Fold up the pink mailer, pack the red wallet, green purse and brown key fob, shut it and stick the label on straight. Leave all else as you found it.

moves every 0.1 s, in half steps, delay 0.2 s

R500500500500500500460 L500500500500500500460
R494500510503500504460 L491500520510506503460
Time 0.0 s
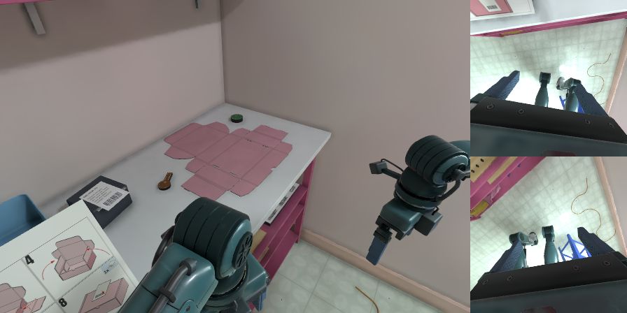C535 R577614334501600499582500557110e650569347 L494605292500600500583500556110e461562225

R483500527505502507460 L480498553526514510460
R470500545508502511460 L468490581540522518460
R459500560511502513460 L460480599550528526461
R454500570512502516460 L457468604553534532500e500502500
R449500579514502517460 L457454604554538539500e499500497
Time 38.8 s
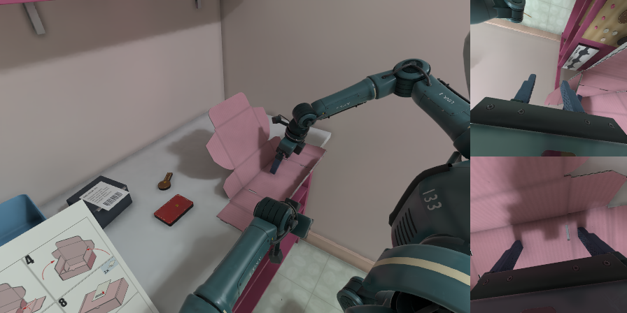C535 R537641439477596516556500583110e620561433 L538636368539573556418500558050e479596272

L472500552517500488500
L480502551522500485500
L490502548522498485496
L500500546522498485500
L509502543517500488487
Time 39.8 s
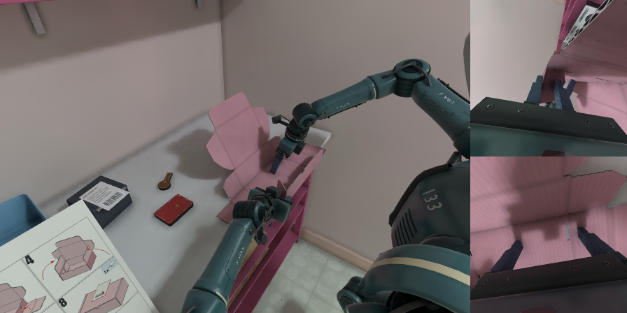C535 R537641439477596516556500583110e620561433 L534636391551548571419500558020e482606280

L508502506500498500484
L503502505
hold
hold
hold
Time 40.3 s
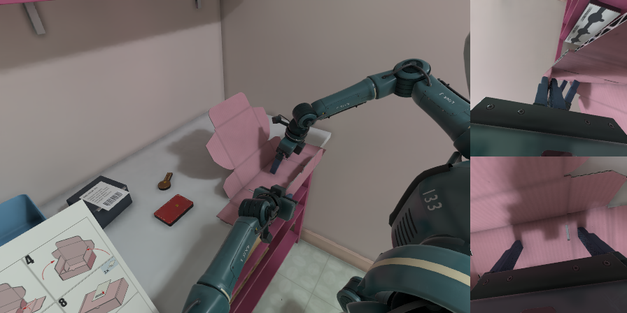C535 R537641439477596516556500583110e620561433 L537636392550548572418500557006e482607283

hold
L501502506500500500510
L499502504
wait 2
L494502495500500500516
L484500485e495486481
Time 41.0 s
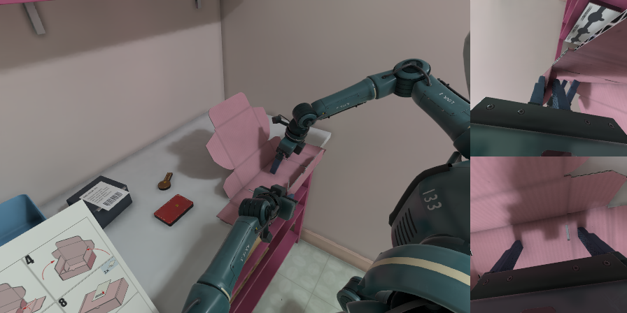C535 R537641439477596516556500583110e620561433 L537636392550548572418500557016e482607283

L475500470496500502521e493480467
L475500455489500507500
L477500441478502515509
L481500434462502526500
L464496449462500526500
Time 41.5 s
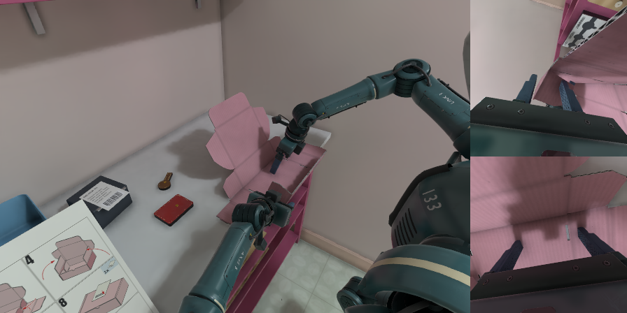C535 R537641439477596516556500583110e620561433 L532636384548554569418500557049e481603276

L434490481479498514500
L414486503493500505500
L405488517
L406490525
L407490531497500500500
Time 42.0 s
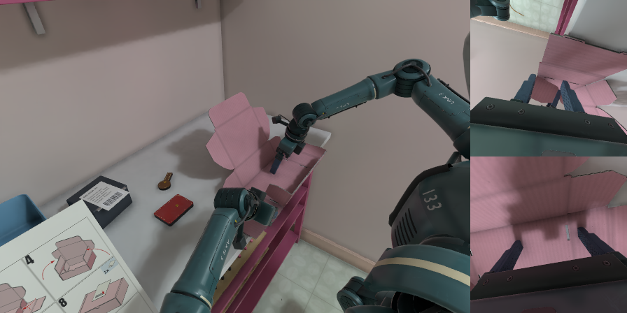C535 R537641439477596516556500583110e620561433 L516634376539573556418500558050e479594272

L407492534
L409494538
L411496542499500502500
L413496549
L421500558498498503500e504488572
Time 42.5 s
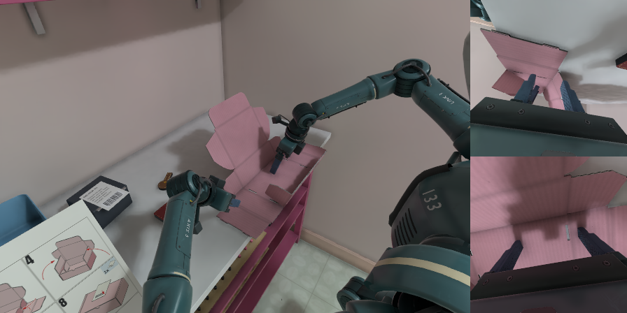C535 R537641439477596516556500583110e620561433 L491631385540574555419501558050e479594279

L432504566
L454506571498498503500
L487514571
L511518560498500503500
L523520539
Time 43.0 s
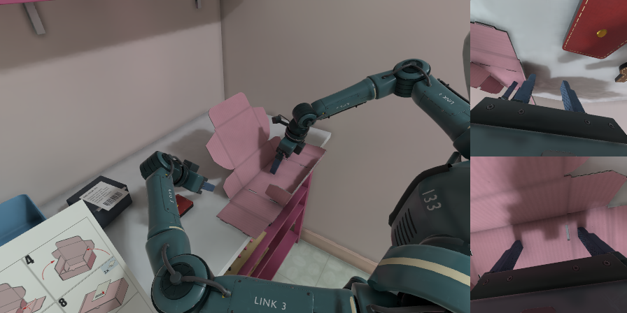C535 R537641439477596516556500583110e620561433 L474631401538575554418501558050e481593300

L518514519
L509510507499498502500
hold
hold
hold
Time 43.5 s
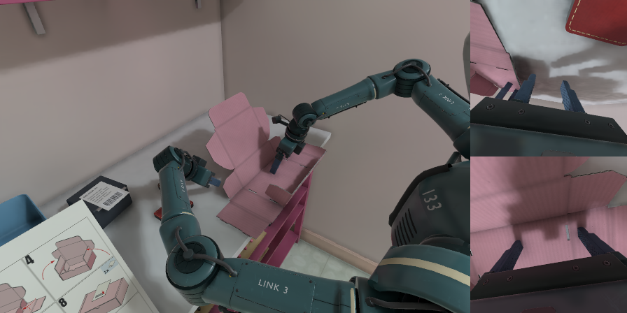C535 R537641439477596516556500583110e620561433 L478635408537576553418500558050e484593309

L512506507505500497500
L527508508509502492500
L537508498508502493500
L544504486507500495500
L550502481511500493500
L558506487514502488500
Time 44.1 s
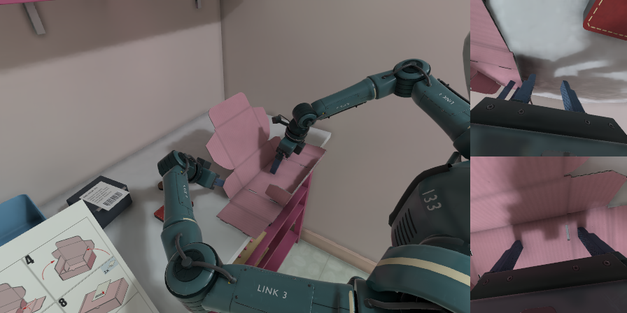C535 R537641439477596516556500583110e620561433 L483636409540572556419500558050e483596306

L559510496517502485500
L553504504522500485496
L544502515522500485500
L537504524520500485484
L535504527511500489500
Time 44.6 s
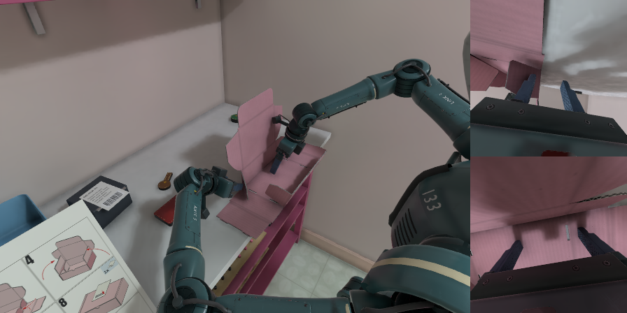C535 R538641439477596516556500583110e620561433 L497636406547558566419500558048e482603295

L529504525502500494481
L521504525497500495500
L520504523493502492483
L510504520495502493500
L502502517498500496495
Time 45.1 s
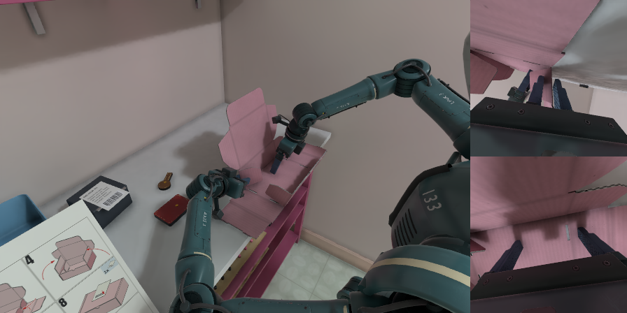C535 R538641439477596516556500583110e620561433 L505636411552548571419503558018e484609298

L499502514
hold
hold
L500502510
hold
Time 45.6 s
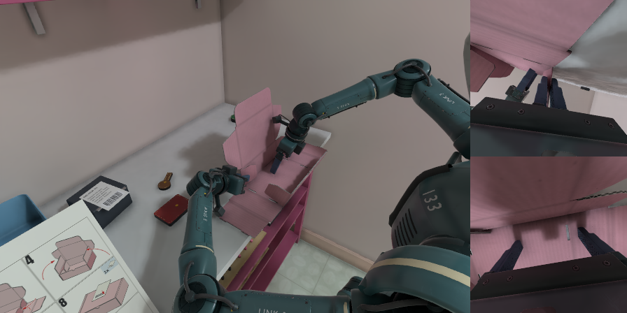C535 R538641440477596516557500583110e620561433 L506636414555547569420507559007e485609301

hold
L500502510500498503509
hold
L499502507
hold
L495504496499500504516
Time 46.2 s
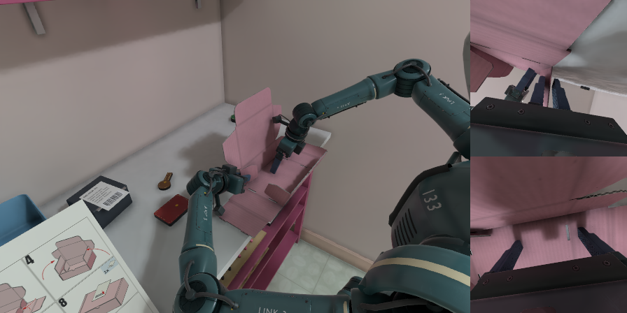C535 R538641440477596516557500582110e620561433 L506636414554547569419507559016e485609302

L487502484503500510500
R506522492 L471500472502500514521
R506516492 L459500465493500515500
R503514487 L447500464478500518509
R493514477 L437500463463500527500
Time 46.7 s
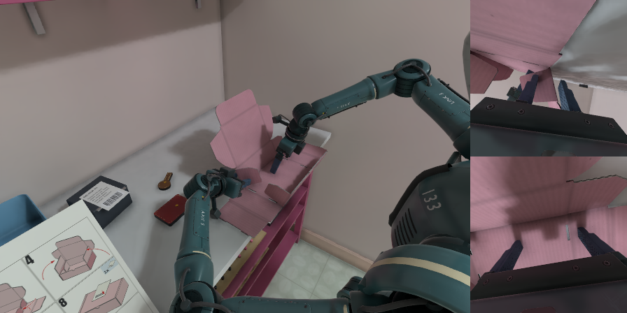C535 R538641440477596516557500582110e620561433 L502636410551550570419500559045e484608298

R484514465 L456480463465500526540
R478514457 L497446462479500514500
R473514453 L528422458
R470514448 L542414457e488456457
R466514446 L546412457500500500500e490452464
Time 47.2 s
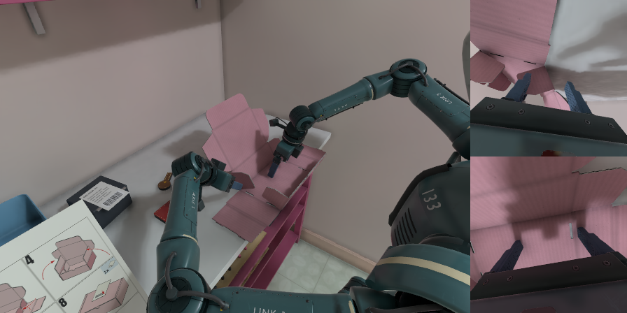C535 R534641433478596515556500583110e616560432 L494628399540573556419500559072e480595295

R469516442 L548406459502500501500
R465514442 L547414456499502502500
R463514440 L546416455497502500500
R464514439 L546416452497502500500
R463514438e449498470 L545418449496502502500
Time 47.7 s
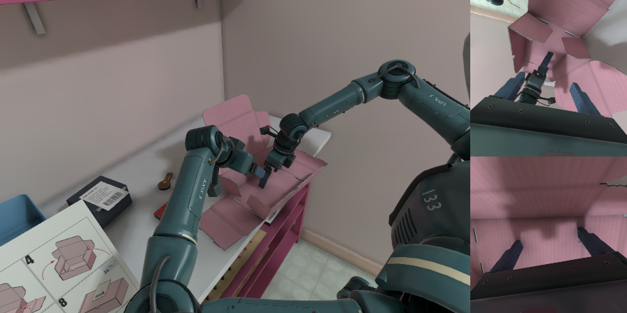C535 R525641420478596515556500583110e606560427 L506604387539574555419499558090e478583285

R464514439e448502469 L545420449
R466514440e454506471 L542420449496500502500
R466514443 L542420447493500502500
R466514446 L540420443493502502500
R470514448 L535428433491502505500
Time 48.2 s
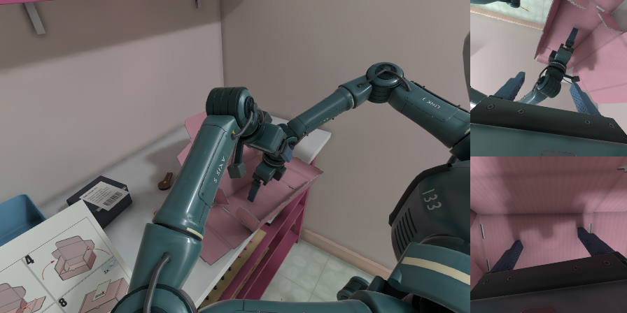C535 R516641405478596515556499583109e594559420 L519581373537577553418499558090e478572279

R471514449 L525436426488500509500
R473514456498500499500 L500470432484500510500
R477516461 L462522448480502512500
R484516472 L437562471479502514500e498516473
R494516482 L431582491483500512500e496526479
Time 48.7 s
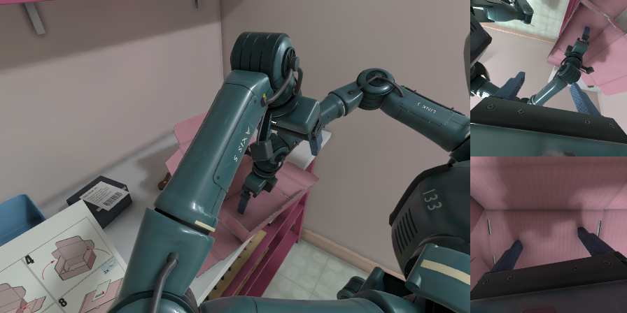C535 R508641394479596515556499583110e585561413 L524566355530585544419499558090e480562275

L433586504484500510500e494530488
L433588511484500510500e494528498
L435588515486500512500e495526503
L435590518487498510500
R499502494 L440586519487498510500
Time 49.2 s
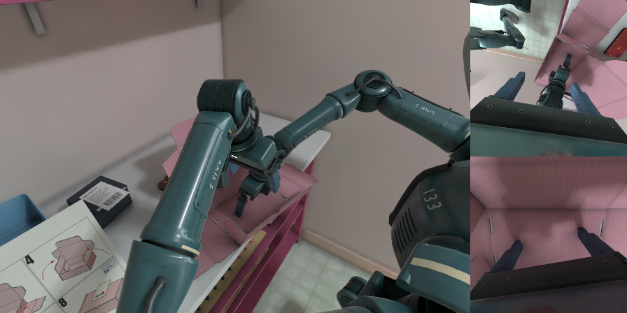C535 R507641392479596515556499583110e583561411 L506589354521593529419500559090e479568271

R499478494 L447578519486500512500
R500468497 L459562516487500510500
R501478498 L470544512488500509500
L481530508491500508500
hold
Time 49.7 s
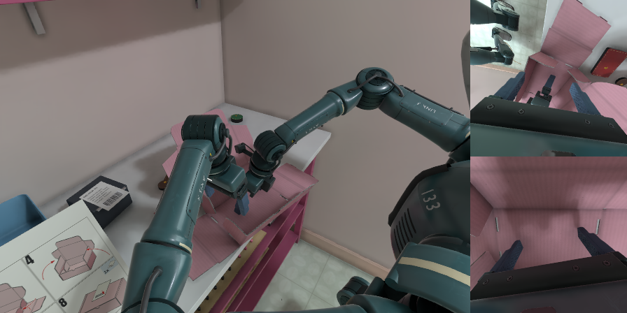C535 R507637391479597515556500583110e584560411 L492609358513598517419501559090e478574276

hold
hold
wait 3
L501498498
hold
hold
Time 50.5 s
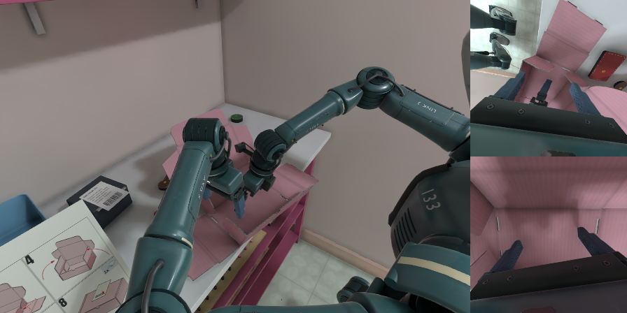C535 R507637391479597515556500583110e584559411 L490612359510599514419500559090e478575278

hold
R502500504 L502502504 B500501501
R507500511500502500500 L506502512 B500502504
R514500518500504500500 L511500519500504500500 B499503508
R520500523500504500500 L514500527500506500500 B499505512
R526500529500506500500 L519500534500506500500 B499506516
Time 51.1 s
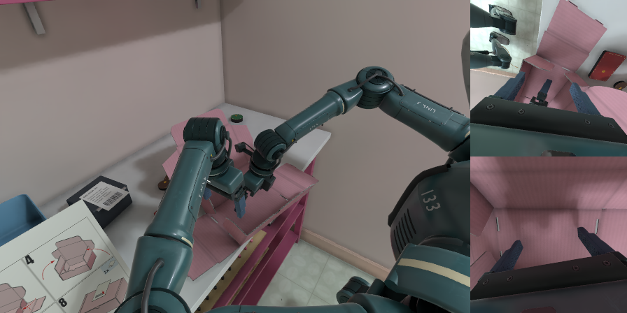C535 R507637391479597515556500583110e584559411 L491612359510599514419500558090e478575278

R529500534500508500500 L521500538500506500500 B500507518
R533500538500508500500e532484521 L523500541500508500500 B500508519
R534500540500508500500 L526500544500508500500 B499508520
R533500538500508500500 L525500541501508499500 B499508521
R531500537500508500500 L524500539501508499500e504492537 B499507519
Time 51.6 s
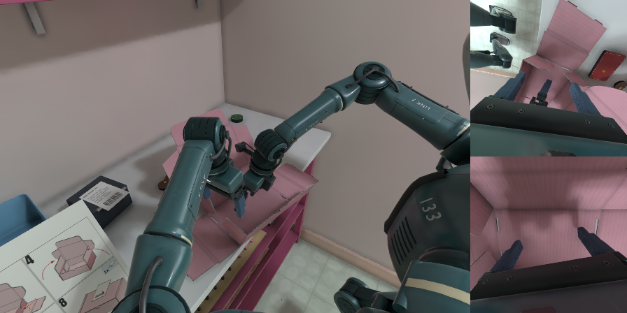C535 R507637392478597515556500583110e582557413 L491611359510599514419500559090e478574278

R526500533500506500500 L521500536500506500500 B499507516
R523500525500504500500 L516500530500504500500 B500506514
R515500518500504500500 L513500521500504500500 B500504511
R508502511 L507502513 B500502506
hold
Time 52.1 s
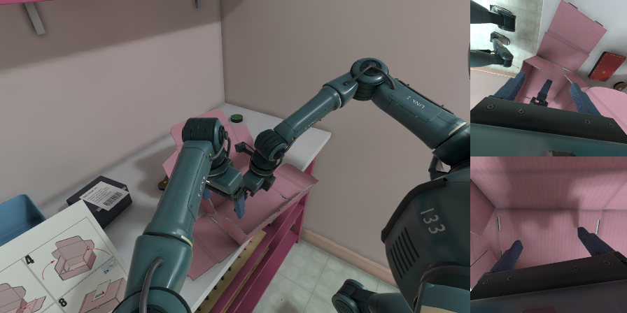C535 R507637391478597514555500583110e580555414 L490611358510598514419501558090e478572277

hold
L500500500
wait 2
R500486500
R501472501499502501460
R506468506490516501460
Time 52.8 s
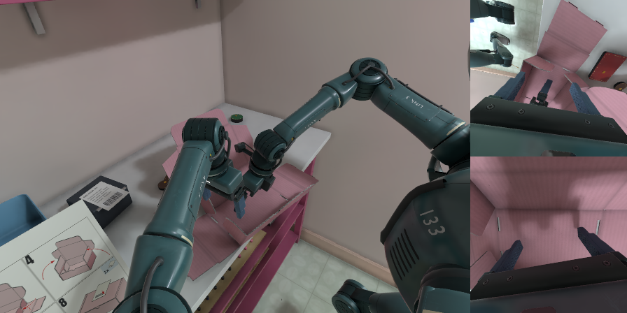C535 R507637391478597514555500583110e580555415 L491612358510599514419500558090e478572277

R514472512482534501460 L500500503501504501500
R525472520474546502460 L502502514503524509500
R539472526470552504463 L508500526504548516500
R552474534467554503500 L510496534502560520500
R559476535467552503500e583500537 L510492540502560520500
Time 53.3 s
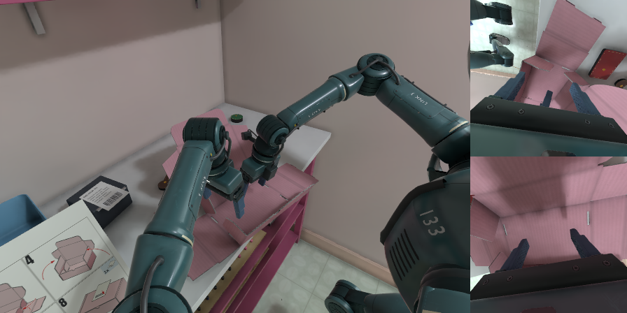C535 R509630393479597509569508572083e587553418 L490612359510599514421499561090e478572278

R566482534469550502500e590502533 L510494543502562520500
R571486534467548501500e597510532 L512498544502562520500
R576490533469546499500 L512506544502562520500
R580494532469546499500 L510516543500562520500
R581498527469544499500 L510530540500560520500
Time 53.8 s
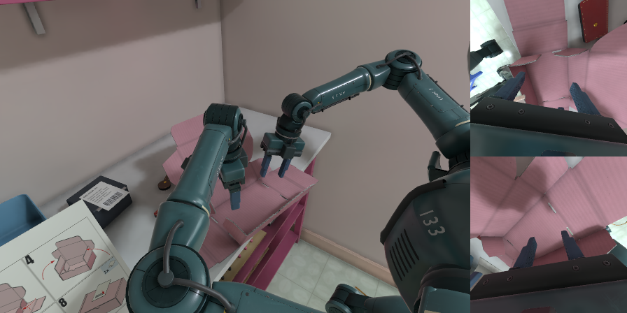C535 R526623403475596488594527520050e610554429 L493610370499599514473487595090e481570290

R586500523468542498500 L509542538500560520500
R586504515466542499500 L508552534500560520500
R586510506466542499500 L506560530497558520500
R584516492465542498500 L505568523497556520500
R577520476465540498500 L504570516498554518500
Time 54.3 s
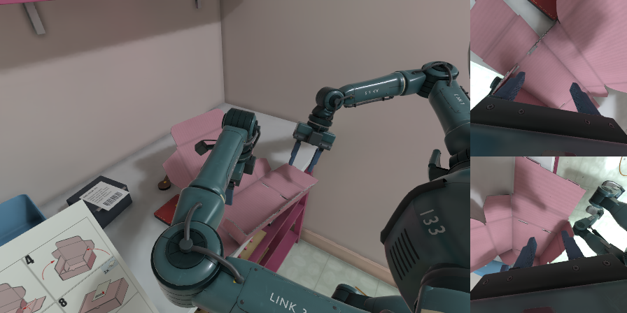C535 R549623409467590471592525471050e641564432 L496620381490598516532488594090e484573299

R562528452465538498500 L503564509497546517500
R543534435468536498500 L501552504497536514500
R513532430473528498500 L500544503498520507500
R490528432480518500500 L500538500
R476524448489510500500 L499532501
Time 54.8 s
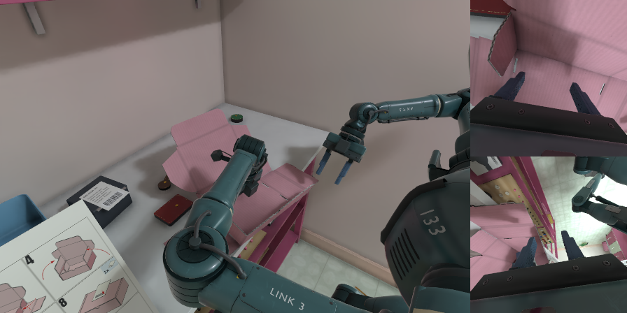C535 R567629400454579458574508433050e667580424 L497637385483597519572500569090e485580303

R472516468 L500524500
R481510485 L500522500
hold
hold
hold
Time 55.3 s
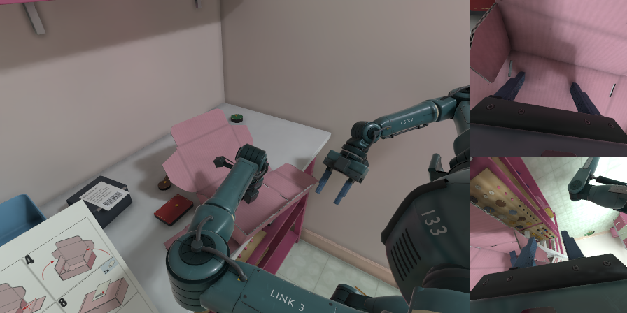C535 R563634387451575456567500426050e662578426 L497642385481596519574501567090e486582303

hold
R499500501 L500522500
R497500503
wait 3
R486506502486498514500
R473510506472498526500
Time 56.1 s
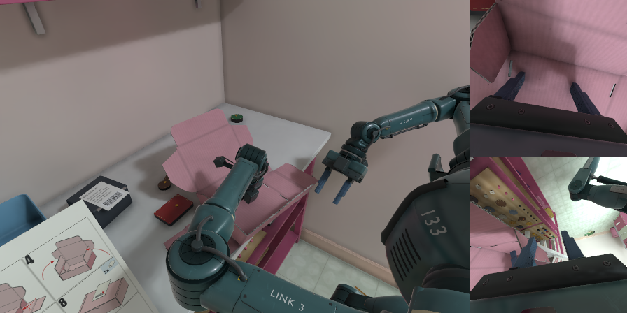C535 R563634388451575456567501426050e662578427 L497642385481596519574501567090e486582303

R466510519480500522500
R460502527490500512500
R453504526488500511500
R446508518484500512500 L500522500
R440508507483498517500
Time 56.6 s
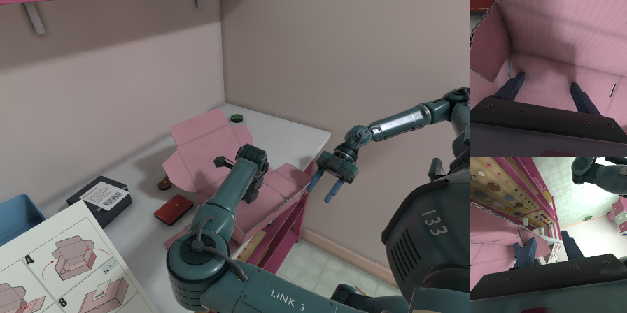C535 R556635391440559446568501426050e660580428 L497642385481596519574501567090e486582303

R446502502483498517496
R453500495490500510500
R456500486497500503485
R461502482
R469502479500500500481
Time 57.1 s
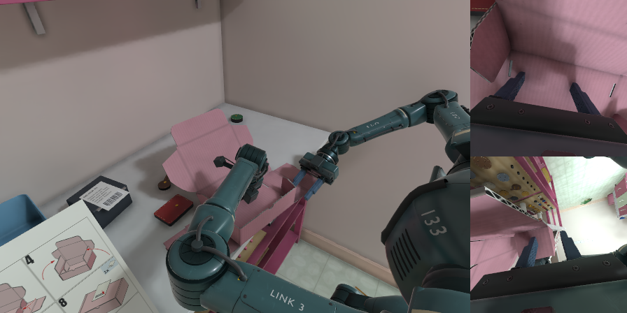C535 R543636393434543439568500426046e648583432 L497642385481596519574501567090e486582303

R476502481
R483502483500500500483
R488502484
R492502488500502500494
R493502493
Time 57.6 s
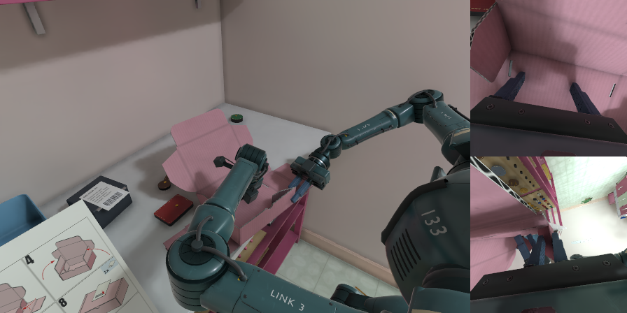C535 R536636388434543438568500427012e640583434 L497642385481596519574501567090e486582303

R494502494
R494502494
hold
hold
R494502494500498500510
hold
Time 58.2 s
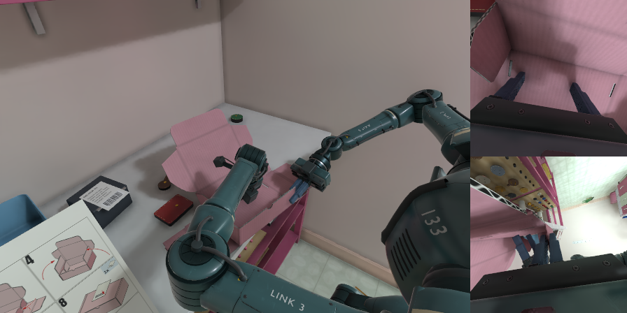C535 R536636387433543440567500426006e640583434 L497642385481596519574501567090e486582303

R496502496
hold
R505500509500500500516
R514500520
R528500529500500500521
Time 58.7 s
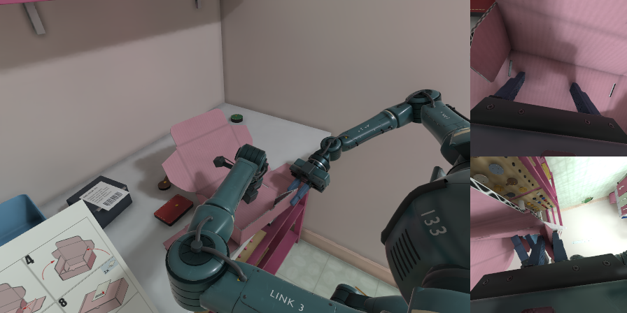C535 R535636386434543439568500426021e639583434 L497642385481596520574501567090e486582303

R543500534
R554502534507500490509
R563502534523498472500
R548498548528500471500
R515494574515502483500
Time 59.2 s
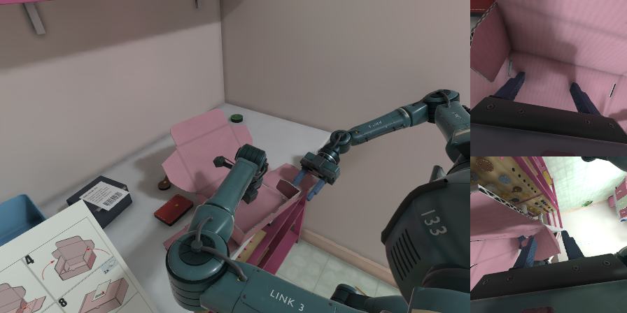C535 R547636394436549441568500426050e650583432 L497642385481596519574501567090e486582303

R489492590504500493500e483484505
R474492594
R465492594501500499500
R462494594
R458494590501500499500
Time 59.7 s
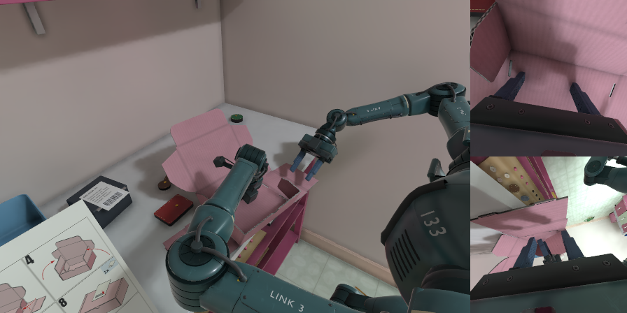C535 R547633415442562447568500426050e650577431 L497642385481596520574501567090e486583303

R454496588
R446496585501500499500
R441498581e408500508
R432500570503502497500
R422504557
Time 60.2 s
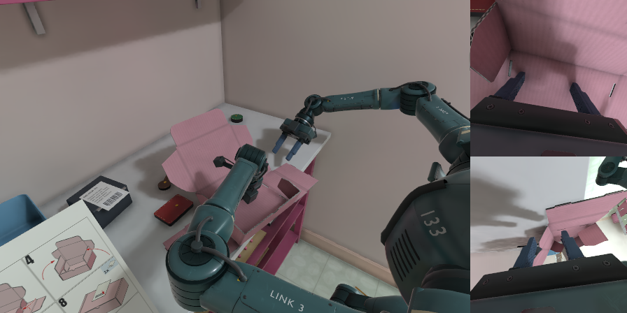C535 R535631439443563447568500427050e632577435 L497642385481596519574501567090e486583303

R420508532503502497500
R425512500
R443514477503502497500
R464514471
R482512478501500499500
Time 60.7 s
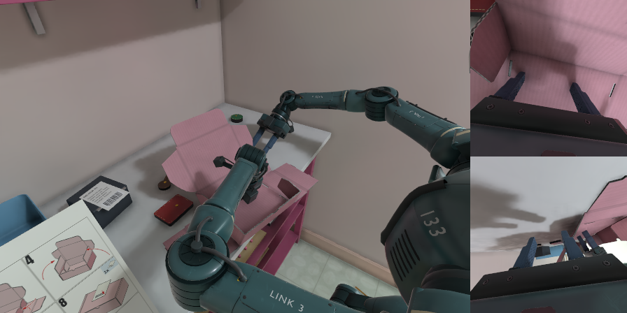C535 R515633447444565449568500427050e606580433 L497642385481596519574501567090e486583303

R493506493
R497504500
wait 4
R500504500
hold
hold
